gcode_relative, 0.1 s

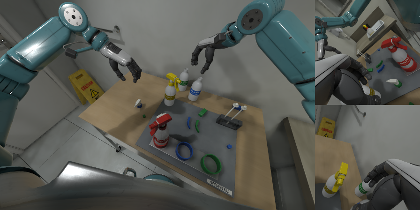R 571 -79 1143, -4 8 -100, 87 48 0, 52, tips 15 13 124, 21 80 125, 4 81 126. L 454 201 1123, 7 -11 -99, 5 99 -10, 38, tips 16 -21 124, 21 -73 125, 4 -73 125. Base. Camera 128 15 1397, 61 12 -78, 20 -98 0

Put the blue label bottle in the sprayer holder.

T1 G91 G1 X19.0 Y-8.7 Z-4.4 A-0.2 B-0.3 C-1.6 S52.7
T2 G91 G1 X0.0 Y0.0 Z0.0 A0.0 B0.0 C0.0 S37.8
